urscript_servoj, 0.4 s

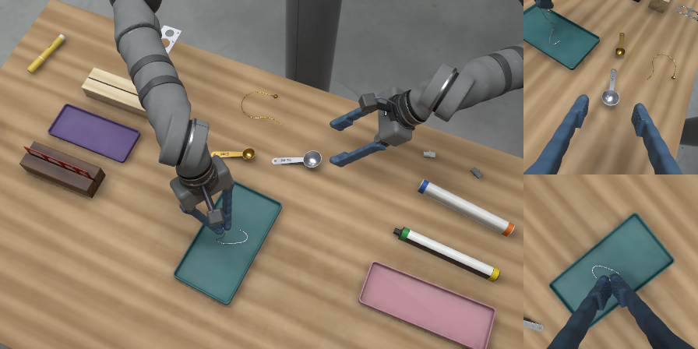R joints 82 5 -79 48 -128 93 -36, 713 5 91, 16 20 -97, 76 -65 -1, 0. L joints 47 63 -49 118 -107 76 -53, 482 181 107, 17 -62 -77, -97 -25 -1, 66. Camera 1012 223 1110, -38 -16 -91, -31 95 -4
servoj([1.4375, 0.0935, -1.3746, 0.8454, -2.2353, 1.6265, -0.6252]) # right
rq_move(255) # right
servoj([0.8257, 1.0933, -0.8629, 2.0512, -1.8734, 1.3215, -0.9228]) # left
rq_move(119) # left

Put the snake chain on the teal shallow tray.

servoj([1.3754, -0.0098, -1.3661, 0.5901, -2.2106, 1.5061, -0.7335]) # right
servoj([0.8547, 1.1776, -0.8126, 2.0612, -1.7749, 1.3777, -0.9883]) # left
